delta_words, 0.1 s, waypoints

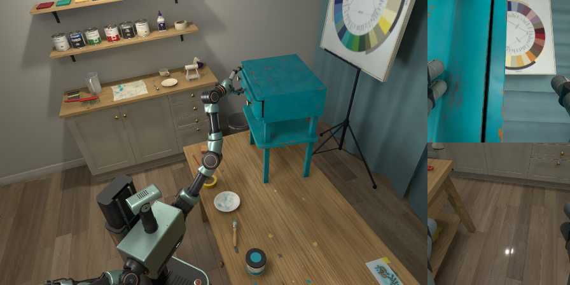R -346 1042 262, 47 53 -71, -84 2 -54, 126, tips 0 -75 146, 12 74 147, -12 74 147. L 87 718 1433, 72 -1 70, -2 -100 0, 110, tips 0 64 146, 12 -63 147, -12 -63 147. Camera 1324, -5 62 78, 100 9 0

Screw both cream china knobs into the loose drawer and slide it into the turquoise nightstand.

R right 1 away 1 tipaway 0t500500500i500500500m500500500 L right 8 away 1 tipaway 0 close 1t500500500i500499500m500503501
